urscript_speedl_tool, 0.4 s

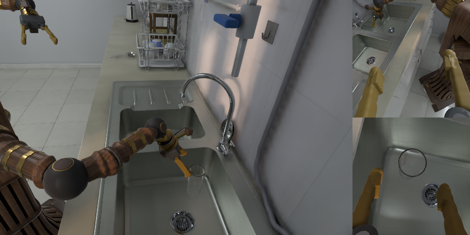R 75 600 564, 55 83 8, 14 0 -99, 92. L -556 273 907, 50 53 -68, -76 -12 -64, 100. Camera 799, 4 57 82, 100 -7 0

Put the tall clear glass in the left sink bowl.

speedl(in_tool([0.001, -0.001, 0.034, 0.00, 0.00, 0.00]), a=5) # right
rq_move(21) # right
speedl(in_tool([0.000, 0.000, 0.000, 0.00, 0.00, 0.00]), a=5) # left
rq_move(0) # left
